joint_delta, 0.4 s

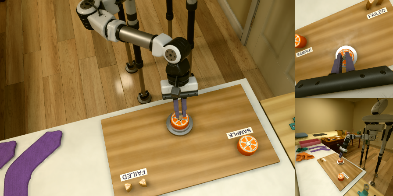R joints 81 84 -85 117 -115 81 53, 737 -199 102, 43 -13 -89, -29 -96 1, 11. Torso joints 577. Camera 1145 -407 963, -50 13 -85, 37 92 -8

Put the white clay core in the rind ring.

R504485477500476486501499
